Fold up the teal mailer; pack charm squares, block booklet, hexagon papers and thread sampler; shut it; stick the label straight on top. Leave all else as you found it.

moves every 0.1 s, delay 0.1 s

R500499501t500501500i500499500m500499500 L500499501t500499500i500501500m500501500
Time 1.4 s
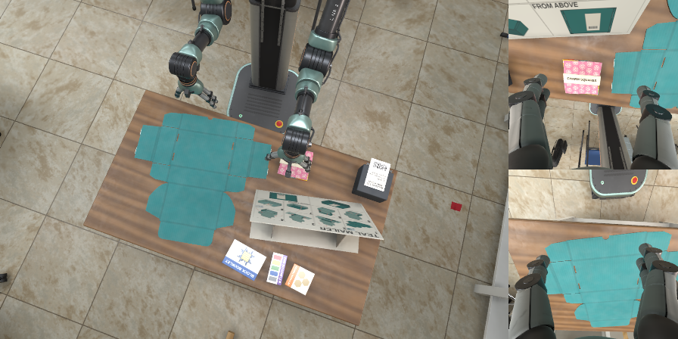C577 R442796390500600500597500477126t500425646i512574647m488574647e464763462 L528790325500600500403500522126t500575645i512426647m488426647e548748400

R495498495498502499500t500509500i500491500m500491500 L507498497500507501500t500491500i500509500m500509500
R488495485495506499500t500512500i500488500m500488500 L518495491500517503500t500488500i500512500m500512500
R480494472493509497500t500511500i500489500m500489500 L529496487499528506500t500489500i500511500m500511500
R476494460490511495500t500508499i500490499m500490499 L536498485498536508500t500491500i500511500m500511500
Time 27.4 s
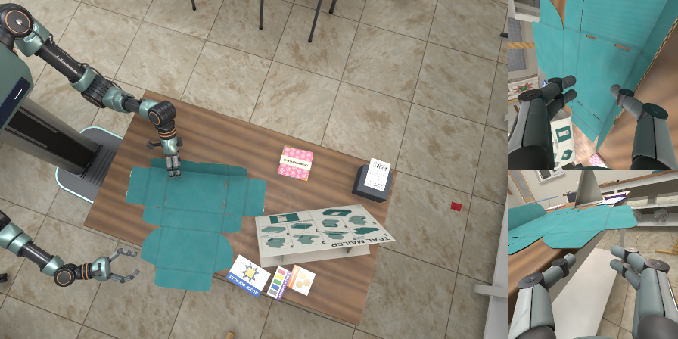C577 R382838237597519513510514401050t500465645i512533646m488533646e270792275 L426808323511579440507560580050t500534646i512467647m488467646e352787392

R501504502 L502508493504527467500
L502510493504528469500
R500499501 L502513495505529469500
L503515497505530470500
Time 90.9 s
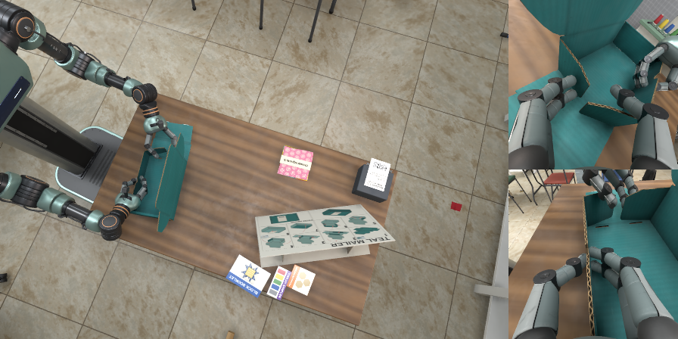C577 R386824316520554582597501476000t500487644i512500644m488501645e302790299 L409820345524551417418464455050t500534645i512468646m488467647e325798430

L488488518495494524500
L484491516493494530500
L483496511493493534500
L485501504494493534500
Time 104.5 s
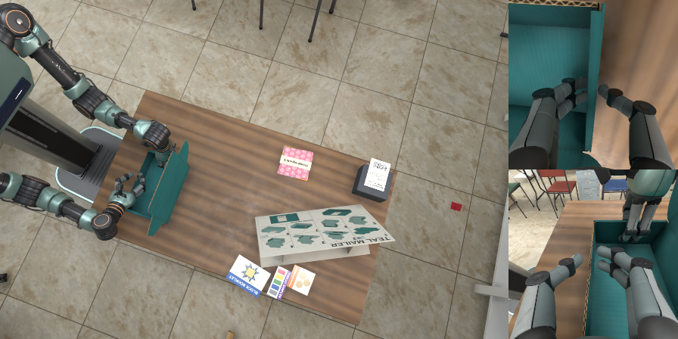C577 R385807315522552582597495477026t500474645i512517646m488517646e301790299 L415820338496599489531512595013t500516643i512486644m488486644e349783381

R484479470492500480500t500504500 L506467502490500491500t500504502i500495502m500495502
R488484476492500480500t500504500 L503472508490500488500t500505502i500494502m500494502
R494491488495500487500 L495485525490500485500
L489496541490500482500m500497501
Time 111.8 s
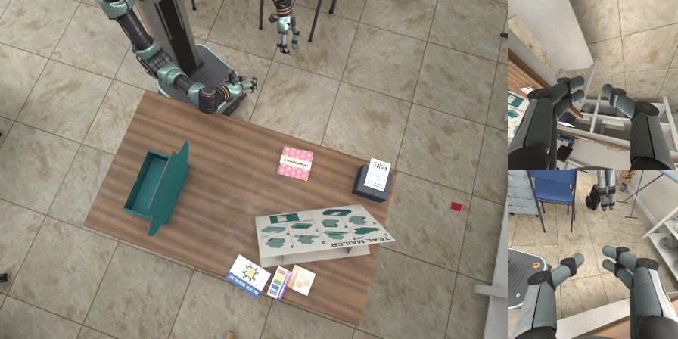C577 R504801415554553565584469456026t500478645i512521646m488521647e414793426 L545809458525586456560521577026t500522645i512479646m488480646e476798527

B546531569
B541527561
B535522553
B530519545
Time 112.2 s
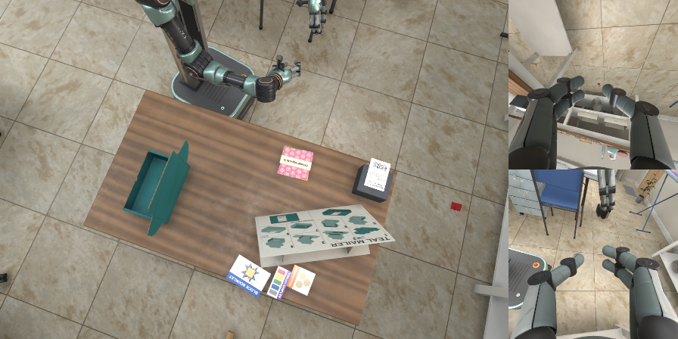C577 R541801432541553574591469472026t500478645i512521646m488521647e450793425 L574809482533586462545522587026t500522645i512479646m488480646e493798536

B523514534
B517511525
B509506514
hold
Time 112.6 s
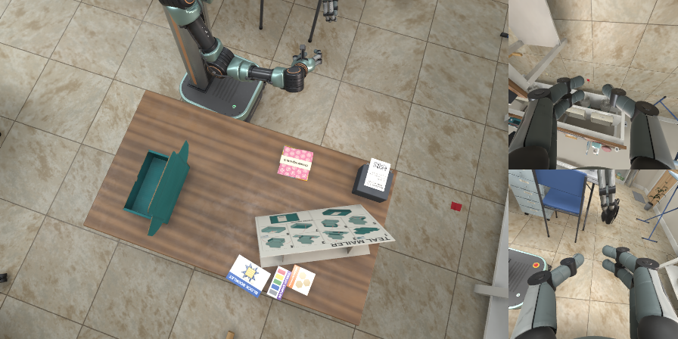C577 R556801441535553577593469480026t500478645i512521646m488521647e465793427 L584809494536586464538522590026t500522645i512479646m488480646e499798541

hold
hold
hold
hold
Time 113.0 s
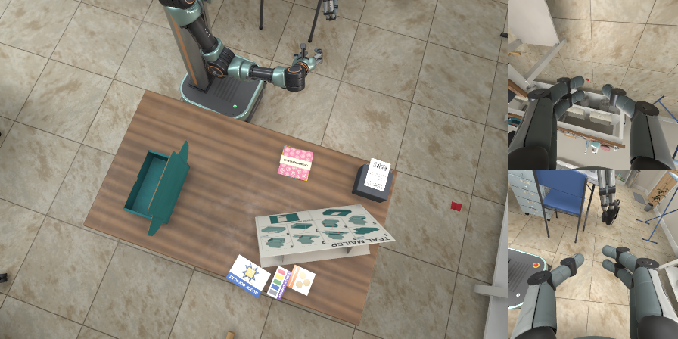C577 R555801440535553577593468480026t500478645i512521646m488521647e465793427 L583809493536586464538521590026t500522645i512479646m488480646e499798541

hold
hold
hold
hold
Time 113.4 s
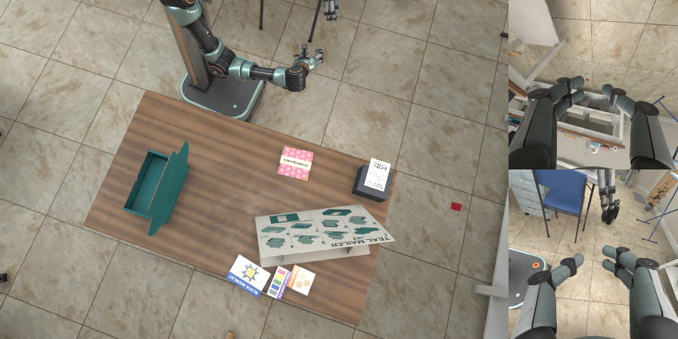C577 R555801441535553577593468480026t500478645i512521646m488521647e465793427 L584809493536586464538521590026t500522645i512479646m488480646e499798541

hold
R497502486496501503500
R494505470493502506500t500495500i500504500m500505500
R493507454490502509500t500493500i500507500m500507500
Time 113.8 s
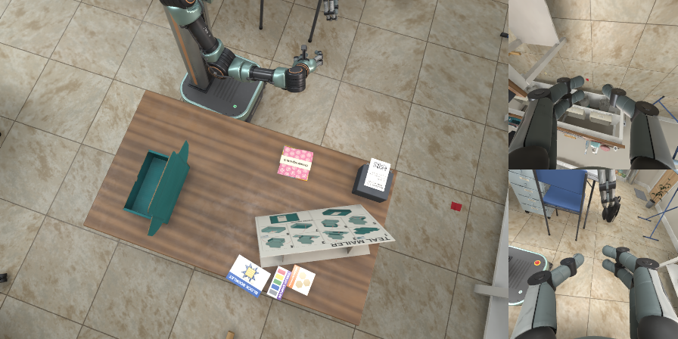C577 R554802435534558574594471480027t500477645i512522646m488521647e465792423 L584809493536586464538522590026t500522645i512479646m488480646e499798541

R494509446488502510500t500496500i500504500m500504500
R495509441487502510500t500490500i500510500m500510500
R496509440487502510500t500496500i500504500m500504500
R496508439487502509500t500489500i500512500m500512500
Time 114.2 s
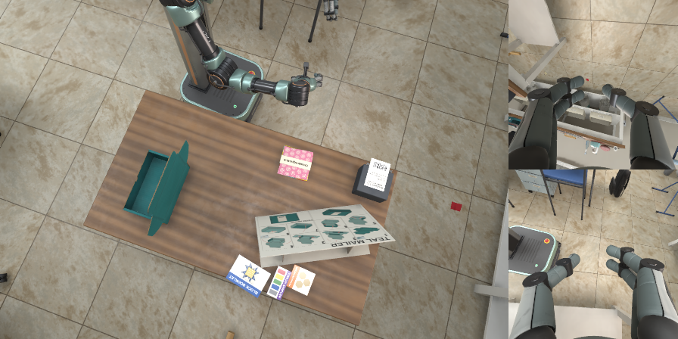C577 R552807410526575561597482481044t500468646i512530646m488530647e469785409 L584809493536586464538521590026t500522645i512479646m488480646e499798541

R496507440487502508500t500497500i500504500m500503500
R495507441486501508500t500490500i500511500m500511500
R494508441486501508500t500497500i500503500m500503500
R492508440485501508500t500489500i500511500m500511500
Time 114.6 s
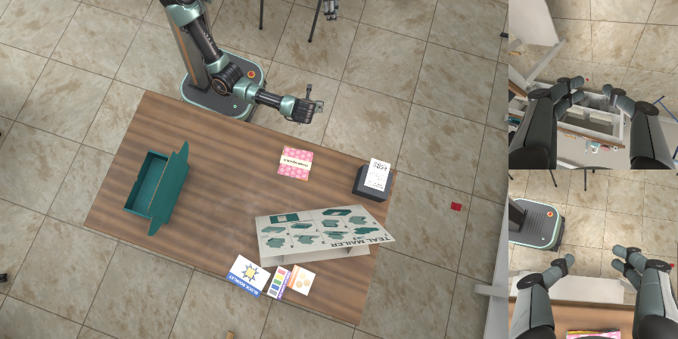C577 R550811383517587546598491482060t500461646i512538646m488538647e474776399 L584809493536586464538521590026t500522645i512479646m488480646e499798541

R490508442485501508500t500497500i500503500m500503500
R488508441483500508500t500489500i500511500m500511500
R487508442482500507500t500484500i500516500m500516500
R488506445482502506500t500476500i500523500m500524500
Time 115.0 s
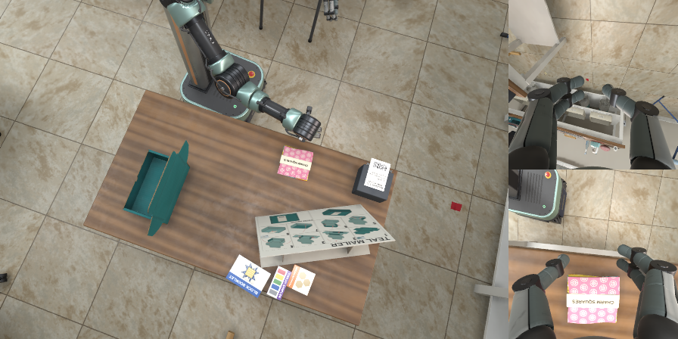C577 R545815357506597525598498483081t500450646i512548647m488548647e479767392 L584809493536586464538521590026t500522645i512479646m488480646e499798541

R489505448481503506500t500475499i500522500m500522500
R493503458483503504500t500483500m500515500
R497501471487502502500i500510500m500510499
R498500485t500497500i500505500
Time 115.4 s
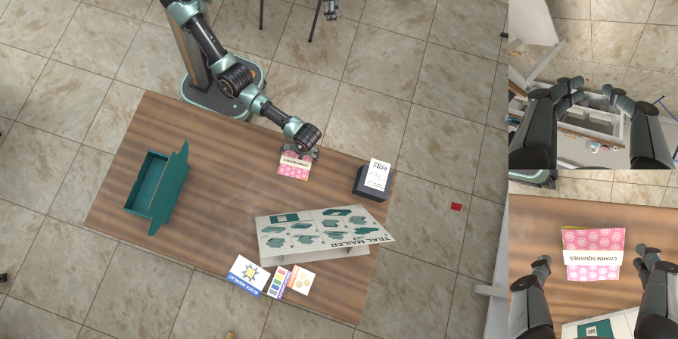C577 R541817338500600503598500479126t500426646i512571647m488571647e481761390 L584809493536586464538521590026t500522645i512479646m488480646e499798541

R499499496497501500500
hold
hold
hold
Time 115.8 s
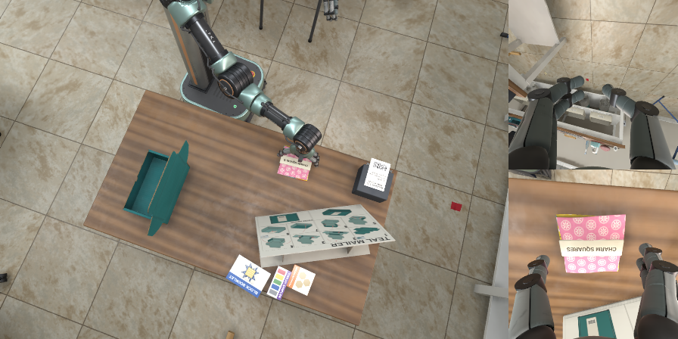C577 R541817337500600500598500478126t500425646i512574647m488574647e481761390 L584809493536586464538521590026t500522645i512479646m488480646e499798541

hold
R500498502
hold
R500498502
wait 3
R498513500500501500500
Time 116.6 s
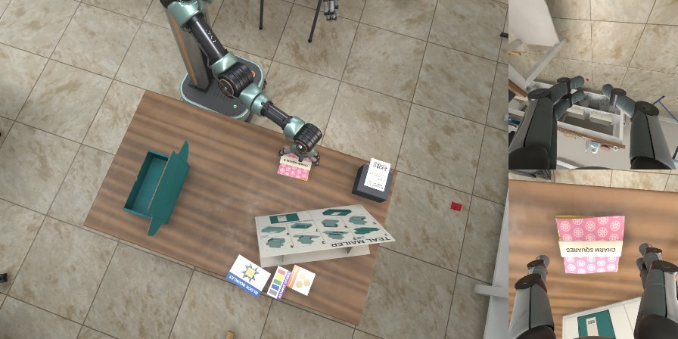C577 R541817337500600500598500478126t500425646i512574647m488574647e482761390 L584809493536586464538521590026t500522645i512479646m488480646e499798541

R496527499
R496529500500501500500
R498521501t500504500i500496500m500496500
R499514501t500512500i500488500m500488500
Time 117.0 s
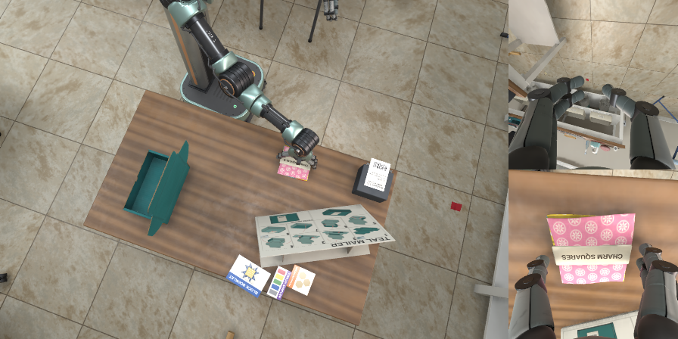C577 R540828336500600500597500477126t500426646i512573647m488573647e482761391 L584809493536586464538521590026t500522645i512479646m488480646e499798541

R499508501t500512500m500488500
R500504502t500503500i500490499m500489499
R499502502t500503502i500500501m500500501
Rt500508504i500497502m500497502
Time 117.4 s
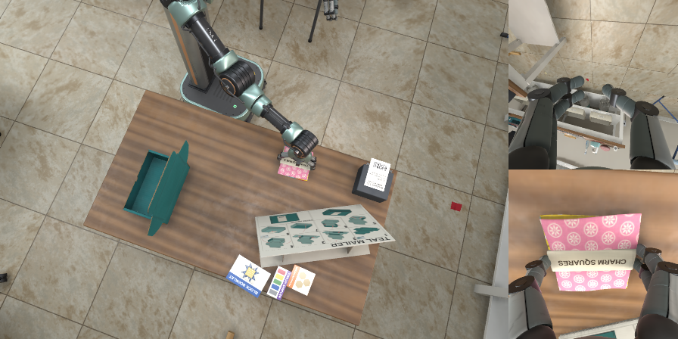C577 R541830336500600500597500477119t500428644i512566646m488565646e483760391 L584809493536586464538521590026t500522645i512479646m488480646e499798541

Rt500515504i500494503m500494503
Rt500514504i500492503m500492503
R499500501t500515503i500490502m500490502
Ri500489502m500489502
hold
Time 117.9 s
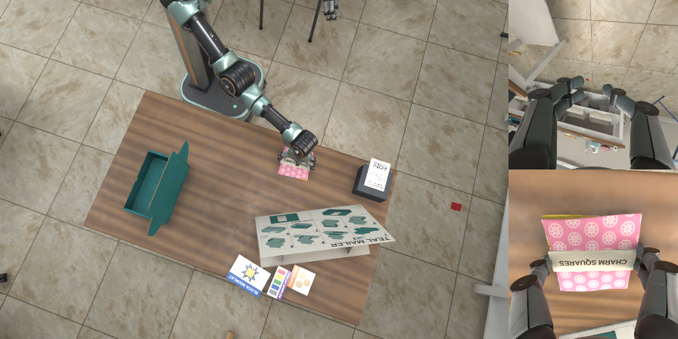C577 R540830336500600500597500477116t500432646i512565647m488565647e483760391 L584809493536586464538521590026t500522645i512479646m488480646e499798541

R499499501
R499491501
R500481502
R503473507501499500500
R508471515503498499500
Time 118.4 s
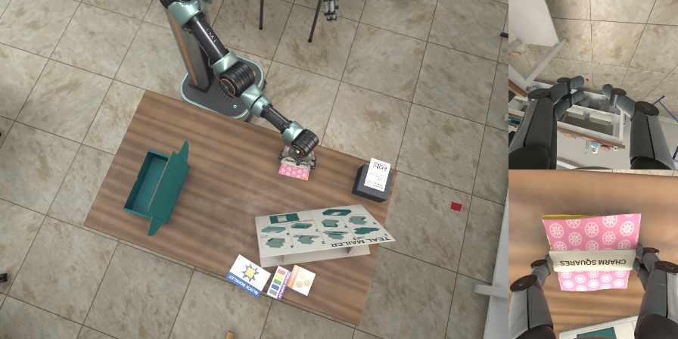C577 R541826337500600500597500477114t500433646i512565647m488564647e482761391 L584809493536586465538521590026t500522645i512479646m488480646e499798541

R519471528506496498500
R527475539509495497500
R532475546510494496500
R533474549510493495500
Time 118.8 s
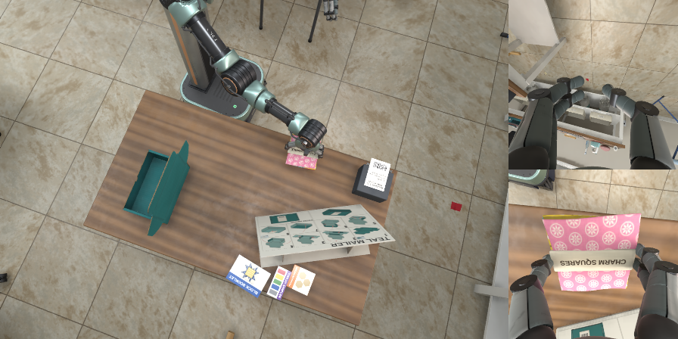C577 R550815349503599510598499483114t500433646i512565647m488564647e487760394 L584809493536586465538521590026t500522645i512479646m488480646e499798541

R531472549509493494500
R529472549509493494500
R527473548509493494500
R527472549509493494500
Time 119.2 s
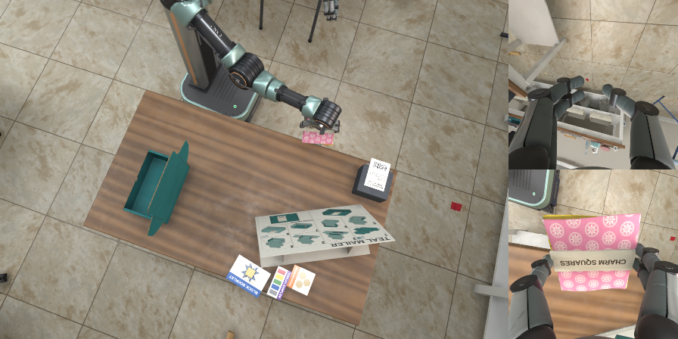C577 R564804370509597524599492492114t500433646i512565647m488564647e493760400 L584809493536586464538521590026t500522645i512479646m488480646e499798541

R527471550509493493500
R525472549508494493500
R524471550508494493500
R523470551509493492500
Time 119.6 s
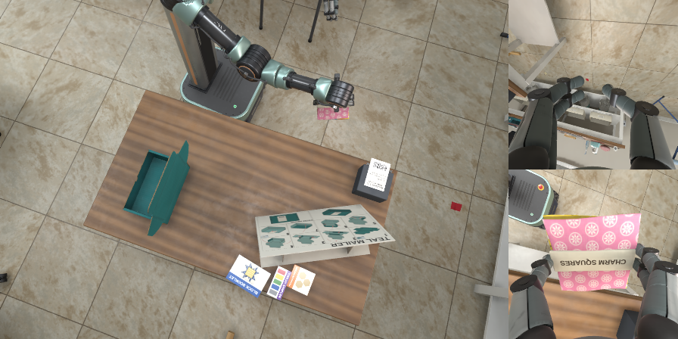C577 R576792391516592536598483501114t500433646i512565647m488564647e499758408 L584809493536586464538521590026t500522645i512479646m488480646e499798541

R521470551509493492500
R520470552508493492500
R519470552508493492500
R517471552509494492500
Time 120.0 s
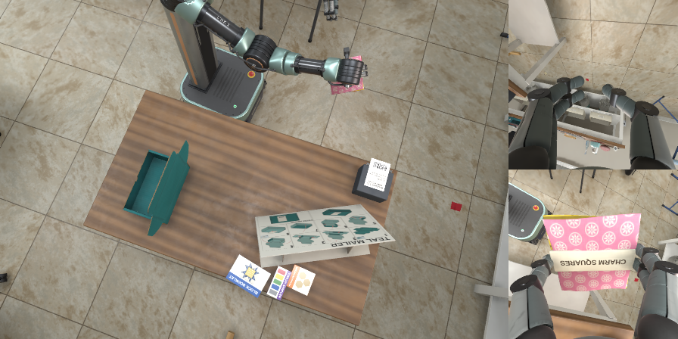C577 R586780413522585549595471508114t500433646i512565647m488564647e504756416 L584809493536586464538521590026t500522645i512479646m488480646e499798541

R516470553510494491500
R516470553510493490500
R514473550509493491500
R511475546509494491500
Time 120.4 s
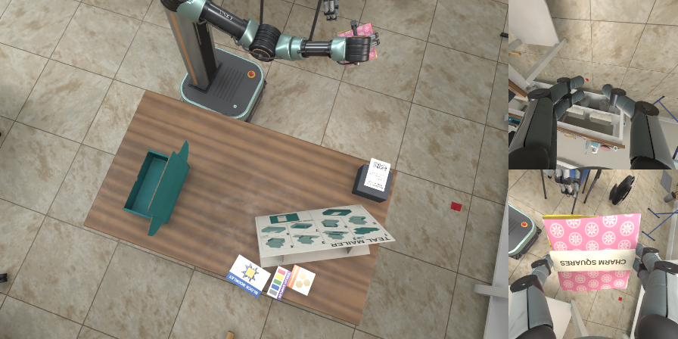C577 R593768435527574562590458512114t500433646i512565647m488564647e508754425 L584809493536586464538521590026t500522645i512479646m488480646e499798541

R507483531506497494500
R502492514503499497500
R500496505
hold
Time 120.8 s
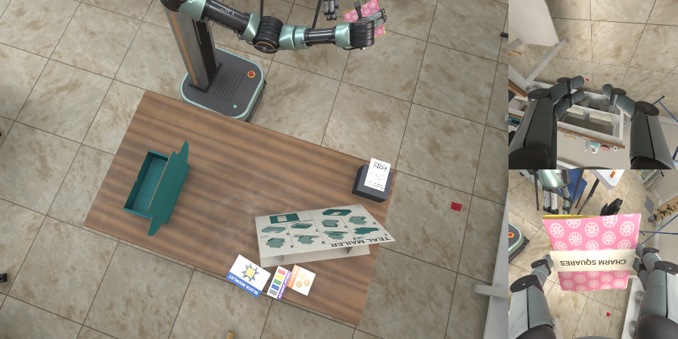C577 R596762447529567568586450513114t500433646i512565647m488564647e509754429 L584809493536586464538521590026t500522645i512479646m488480646e499798541

hold
hold
hold
R498499499
R497499498
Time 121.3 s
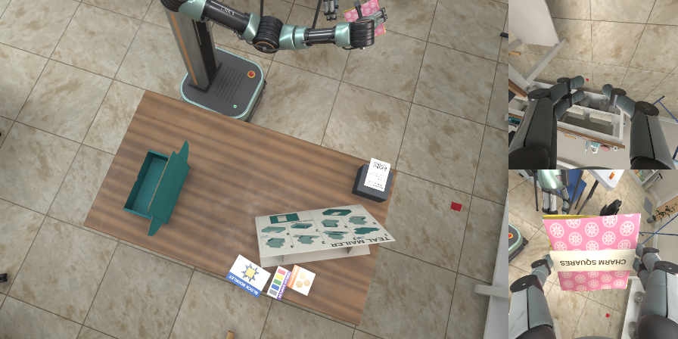C577 R597762447529567568586450513114t500433646i512565647m488564647e509754429 L584809493536586464538521590026t500522645i512479646m488480646e499798541

hold
hold
hold
B499499500
B495498500
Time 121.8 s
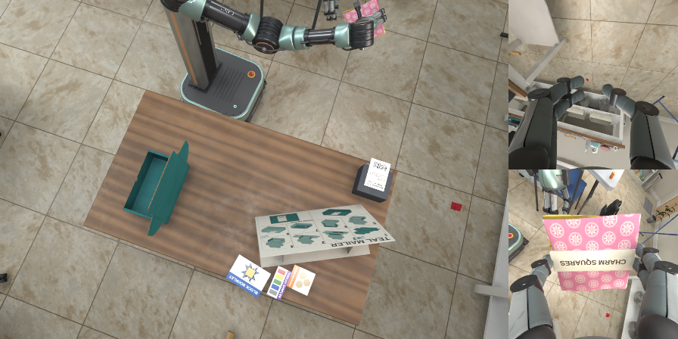C577 R596762446529567568586450513114t500433646i512565647m488564647e509754428 L584809493536586464538521590026t500522645i512479646m488480646e499798541

B488495500
B480492500
Rt500511502i500490502 B473489500
B467486500
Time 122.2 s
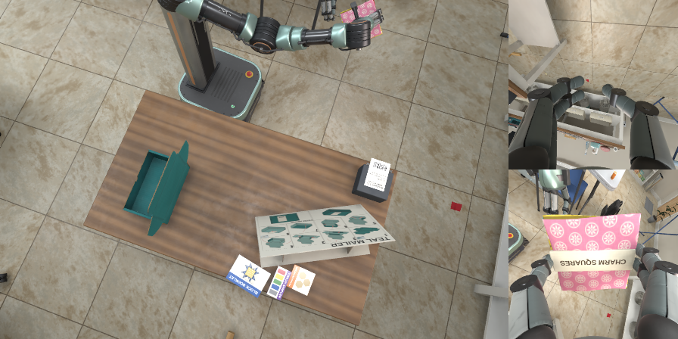C577 R591762447529567568586450513114t500433646i512565647m488564647e501754429 L578809494536586464538522590026t500522645i512479646m488480646e491798541

B461484500
B456482500
B451479500
B447478501
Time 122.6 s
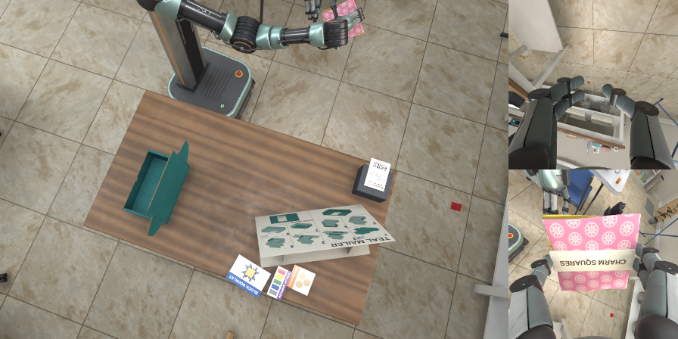C577 R572762447529567568586450513114t500433646i512565647m488564647e482754430 L559809494536586464538522590026t500522645i512479646m488480646e471798542

B442476501
B438474500
B436473500
B435473500
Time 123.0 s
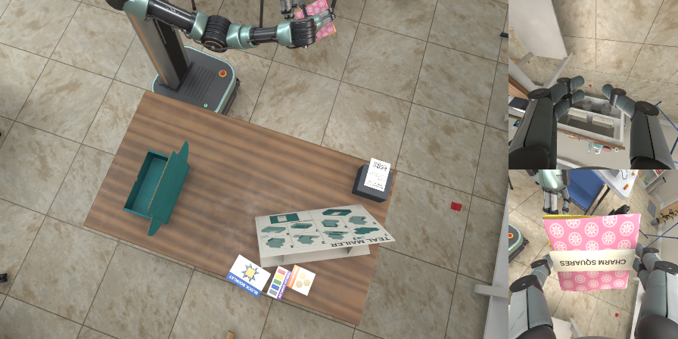C577 R544762449529567568586450513114t500433646i512565647m488564647e454754431 L532809495536586464538522590026t500522645i512479646m488480646e443798543

B432472500
B431471500
B431471501
B433472501
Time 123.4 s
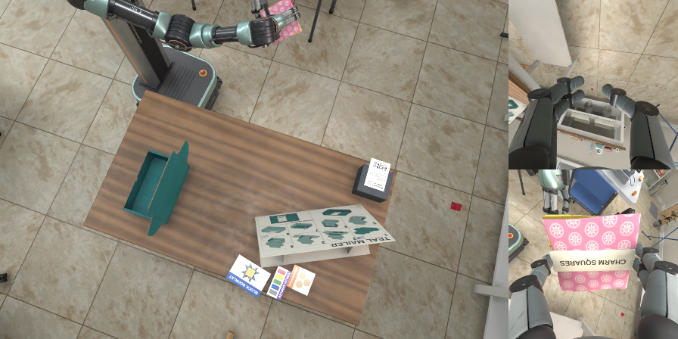C577 R513762450529567568586450513114t500433646i512565647m488564647e423754432 L501809496536586464538521590026t500522645i512479646m488480646e412798544

B433472500
B437474500
B440475500
R500500500 B443476500
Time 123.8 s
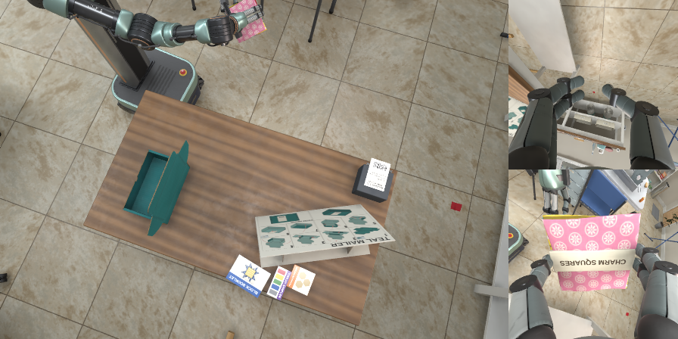C577 R483762451529567568586450513114t500433646i512565647m488564647e393754433 L470809498536586465538521590026t500522645i512479646m488480646e382798545

B448478500
B452480501
B457483501
B462485500
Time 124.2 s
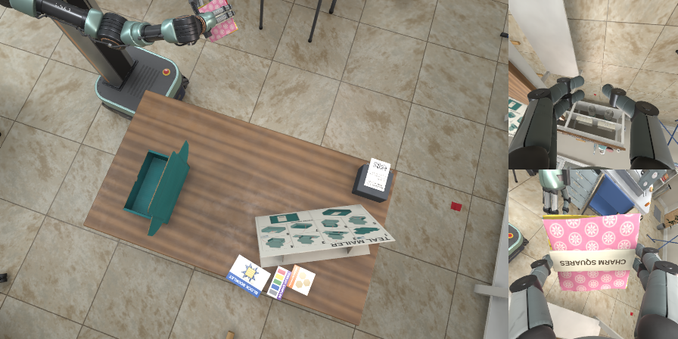C577 R459762451529567569586450513114t500433646i512565647m488564647e370754433 L446809499536586465537521590026t500522645i512479646m488480646e359798546

B468487500
B474489500
B481492500
B488495500
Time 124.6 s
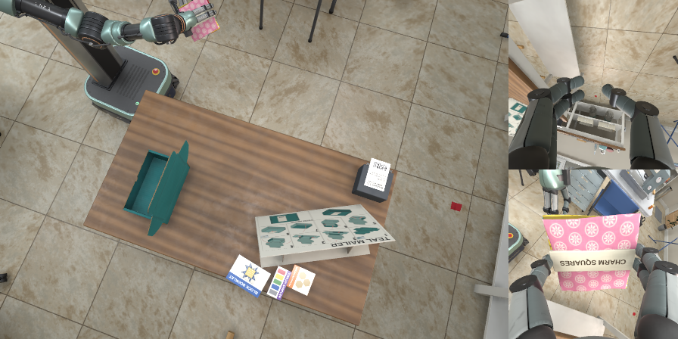C577 R445762452529567568586450513114t500433646i512565647m488564647e358754434 L432809499536586465537521590026t500522645i512479646m488480646e347798546

hold
B499498501
B500495502
B498490504
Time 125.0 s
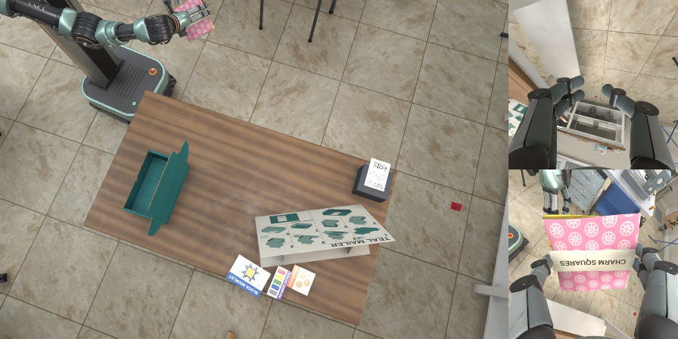C577 R443762452528567568586450513114t500433646i512565647m488564647e356754433 L430809499536586465537522590026t500522645i512479646m488480646e345798546

B497485506
B496481508
B496477510
B495473512
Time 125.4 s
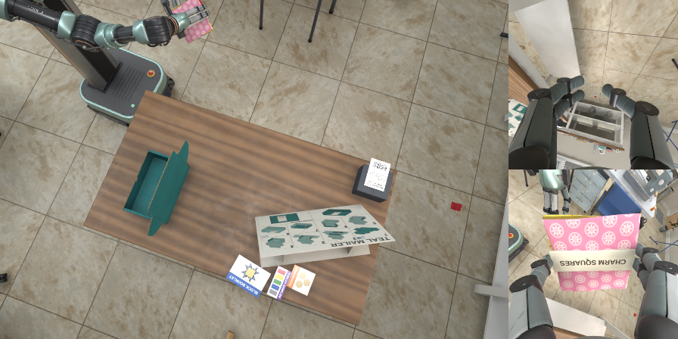C577 R440762450527567569585450515114t500433646i512565647m488564647e353754429 L426809496537586465536522591026t500522645i512479646m488480646e340798541

B494469513
B494466515
B494462517
B493459518
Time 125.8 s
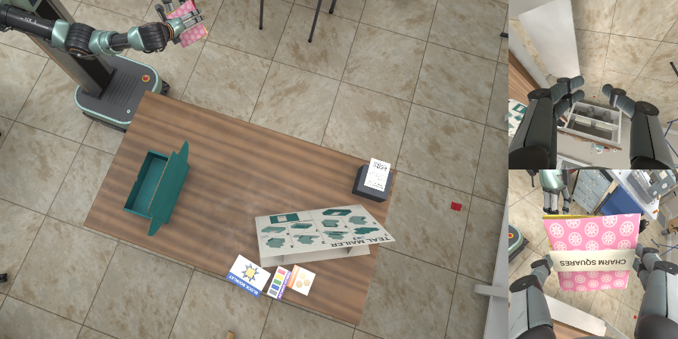C577 R435762445524567570585450518114t500433646i512565647m488564647e349754419 L419809491538586467532522592026t500522645i512479646m488480646e330798531

B492454520
B492451521
B491448523
B491445524
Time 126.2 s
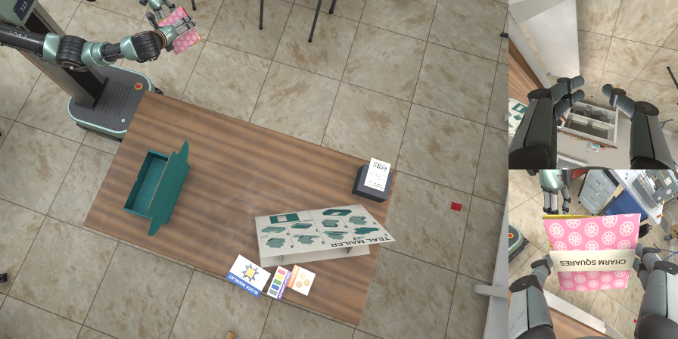C577 R428762436520567571584450523114t500433646i512565647m488564647e343754406 L409809481540586469526522594026t500522645i512479646m488480646e318798516

B490442525
B490438527
B489435528
B489434529
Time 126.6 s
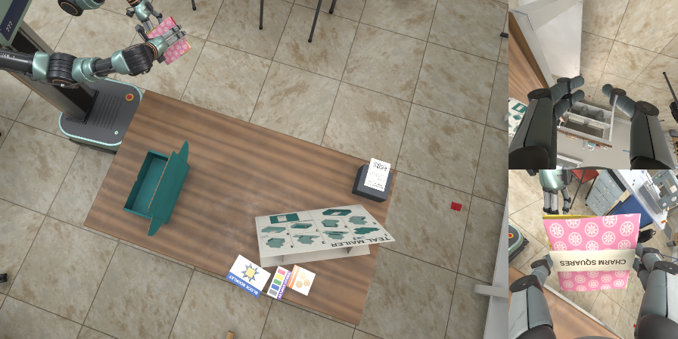C577 R419762426514567573581450530114t500433646i512565647m488564647e337754388 L397809469542586472519522596026t500522645i512479646m488480646e303798495

B489433529
B489431530
B489428532
B489427532
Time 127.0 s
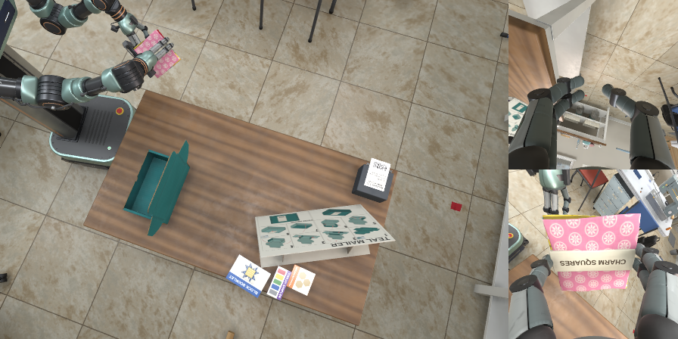C577 R410762412508567574579450537114t500433646i512565647m488564647e331754367 L385809454545586476510522597026t500522645i512479646m488480646e288798471

B489426532
B488423533
B488424533
B488424533
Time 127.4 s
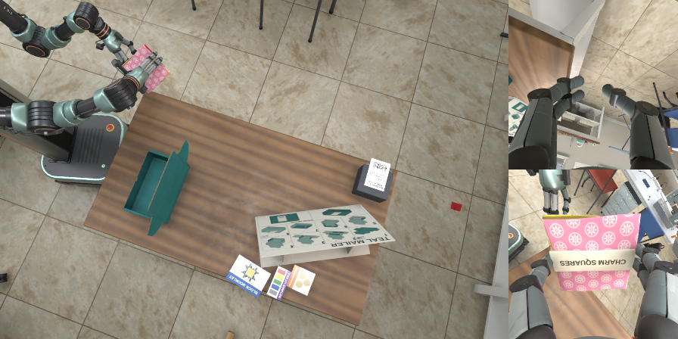C577 R402762396501567574575450544114t500433646i512565647m488564647e328754344 L372809435547586481501522598026t500522645i512479646m488480646e275798443

B488425533
B487423534
B488423534
B488423533
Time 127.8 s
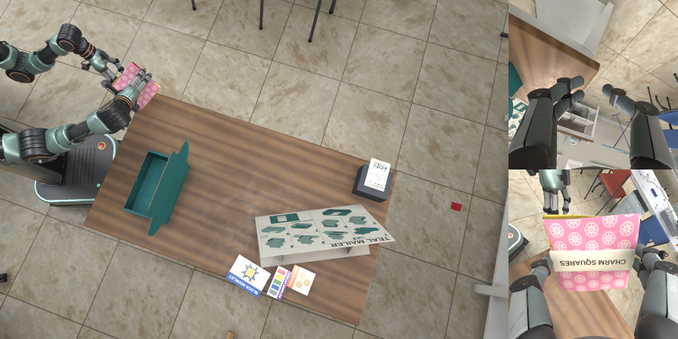C577 R395762380493567574570450551114t500433646i512565647m488564647e327754321 L362809416548586485491522597026t500522645i512479646m488480646e264798414

B488423533
B488425533
B488426533
B489430530
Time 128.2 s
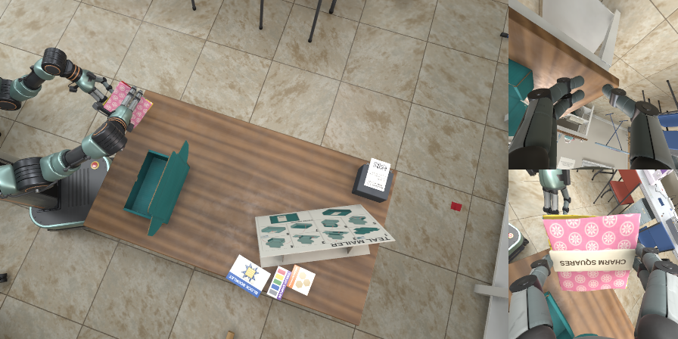C577 R390762363486567573564450558114t500433646i512565647m488564647e328754297 L353809395550586490482521596026t500522645i512479646m488480646e256798384

B489431530
Rt500510502i500489502m500490502 B489431530
B489433529
B490435528
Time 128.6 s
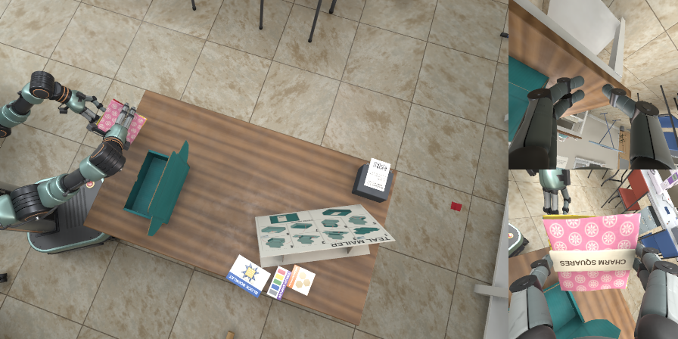C577 R387762347480567571559450564114t500433646i512564647m488564647e330754276 L347809376550586494473522594026t500522645i512479646m488480646e251798357

B490439527
B490441526
B490444524
B491447523
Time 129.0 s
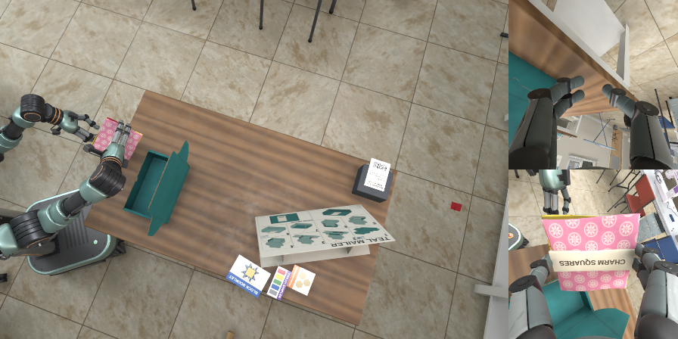C577 R385762332474567570554450568114t500432646i512564647m488563647e334754258 L344809358550586499466521592026t500522645i512479646m488480646e249798332

B492451522
B493455520
B493457519
B493461517
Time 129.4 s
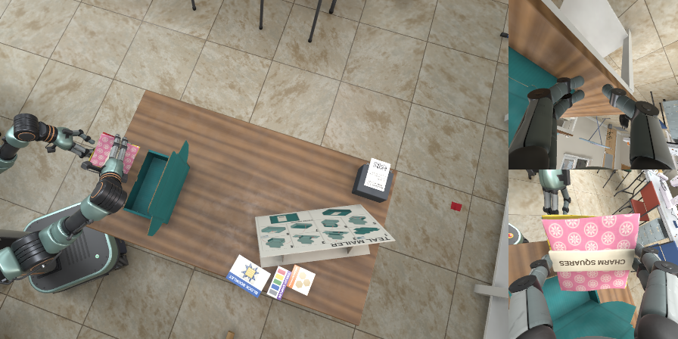C577 R384762321470567568550450571114t500432646i512564647m488563647e339754244 L342809344550586502460521589026t500522645i512479646m488480646e249798313

B494466515
B494469513
B495473512
B496477510
